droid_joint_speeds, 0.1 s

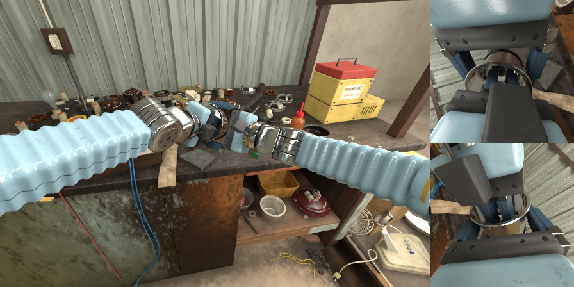R joints 21 -11 29 123 100 33 -2, 503 -82 174, 73 68 -7, 38 -32 87, 94. L joints -39 9 4 103 -37 19 -82, 511 -95 165, 70 -58 -42, -15 47 -87, 20. Torso joints 255. Camera 59 -17 417, 81 -15 -57, -18 -98 0

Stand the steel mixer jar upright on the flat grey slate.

[0.00, 0.01, 0.00, 0.02, 0.03, 0.01, -0.05, 0.43, 0.00, 0.00, 0.00, 0.00, 0.00, 0.00, 0.00, 0.89, 0.000]
